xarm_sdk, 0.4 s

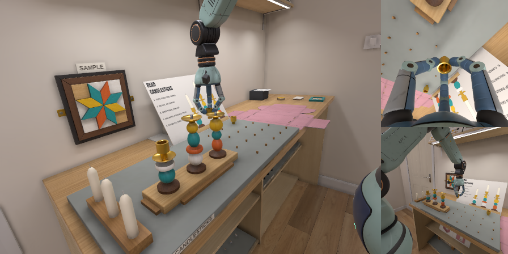R 505 -97 953, 0 0 -100, 99 10 0, 23, tips 0 -20 146, 17 10 146, -17 9 146. Base. Camera 87 421 1109, 68 -67 -31, -72 -69 -9
arm.set_servo_cartesian([504.8, -97.2, 953.5, 180.0, 0.0, 95.9])
arm.set_gripper_position(136)
arm.move_thumb(0.0, -19.7, 145.5)
arm.move_index(16.6, 10.0, 145.7)
arm.move_middle(-16.8, 8.9, 145.9)
base.move(0.0, 0.0, 0.0)

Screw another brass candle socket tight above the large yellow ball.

arm.set_servo_cartesian([478.7, -71.4, 976.0, 179.8, -0.4, 143.6])
arm.set_gripper_position(49)
arm.move_thumb(0.0, -8.8, 140.5)
arm.move_index(1.3, 2.4, 137.8)
arm.move_middle(-2.6, 0.9, 138.6)
base.move(0.0, -0.1, 0.0)
